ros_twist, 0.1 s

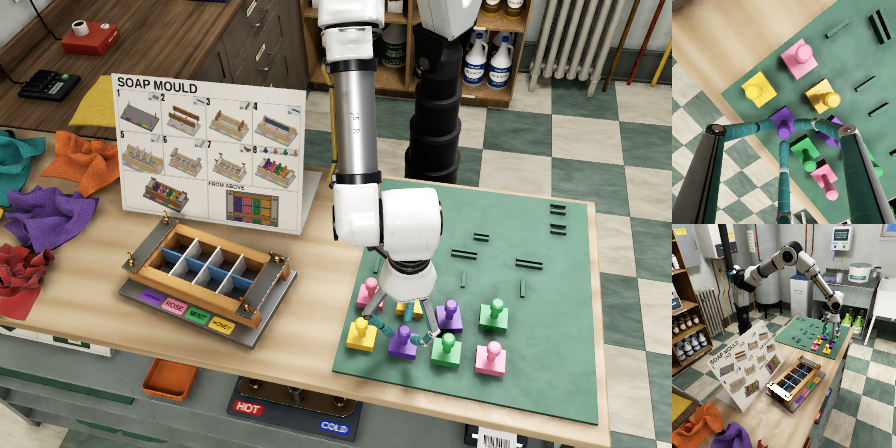R 420 -633 70, 0 0 -100, 56 83 0, 33, tips 0 -23 200, 20 11 199, -20 11 200. Base. Camera 708 -1007 914, -49 42 -76, 70 71 -6

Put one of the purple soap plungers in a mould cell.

twist: {linear: {x: 0.000, y: 0.000, z: 0.000}, angular: {x: 0.00, y: 0.00, z: 0.00}}
gripper: {position: 0.033}
thumb: {thumb_x: 0.000, thumb_y: 0.000, thumb_z: 0.000}
index: {index_x: 0.000, index_y: 0.000, index_z: 0.000}
middle: {middle_x: 0.000, middle_y: 0.000, middle_z: 0.000}
cmd_vel: {linear: {x: 0.000, y: 0.000}, angular: {z: 0.00}}
